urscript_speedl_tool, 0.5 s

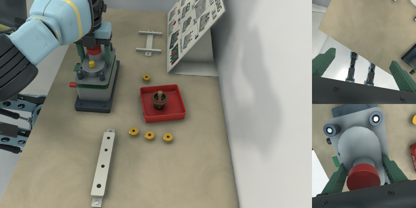R -164 541 663, 1 100 0, 100 -1 -4, 68. L -215 428 1012, 0 100 0, 33 0 -94, 110. Base. Camera 661, 4 75 66, 100 -5 0

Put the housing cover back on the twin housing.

speedl(in_tool([0.000, 0.000, 0.033, 0.00, 0.00, 0.00]), a=5) # right
rq_move(128) # right
speedl(in_tool([0.000, 0.000, 0.000, 0.00, 0.00, 0.00]), a=5) # left
rq_move(0) # left
set_base([0.000, 0.000, 0.000])
